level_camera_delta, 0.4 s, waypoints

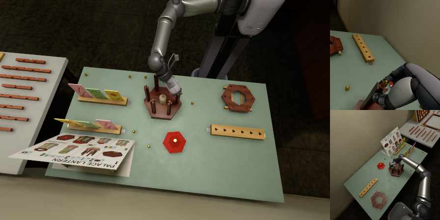R 80 672 360, 34 93 17, 42 1 -91, 10, tips 13 22 104, 13 51 106, 6 38 52, -8 36 47. Base. Camera 865, 1 93 36, 100 -1 0

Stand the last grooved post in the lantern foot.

R500511500499501500490t501512497i502488496m500500500r500499501 B500500500
